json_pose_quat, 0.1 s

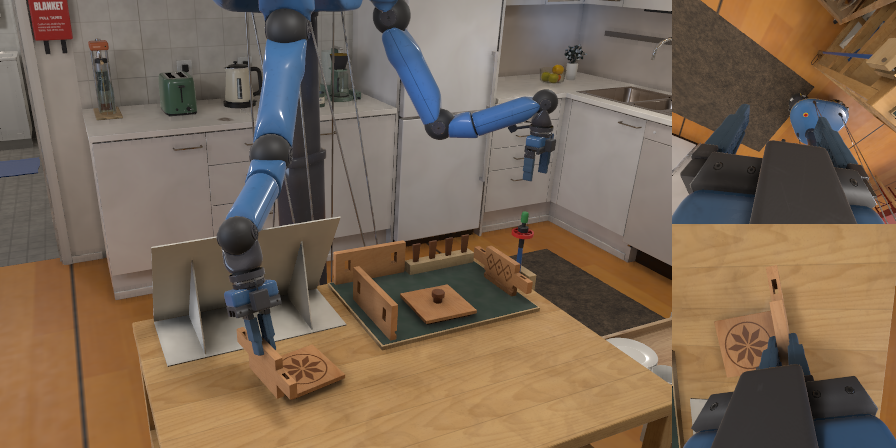R 487 -726 109, 39 -9 -92, -24 -97 -1, 15. L 482 413 189, 0 0 -100, 0 -100 0, 94. Base. Camera 1283 -1390 809, -62 68 -39, 74 68 1
{"right": {"position": [0.487, -0.726, 0.109], "rotation": [0.020, 0.972, -0.118, 0.202], "gripper": 0.015}, "left": {"position": [0.482, 0.413, 0.189], "rotation": [0.001, -1.000, 0.000, -0.002], "gripper": 0.094}, "base": [0.000, 0.000, 0.000]}

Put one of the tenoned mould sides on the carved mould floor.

{"right": {"position": [0.486, -0.724, 0.111], "rotation": [0.020, 0.972, -0.117, 0.203], "gripper": 0.000}}
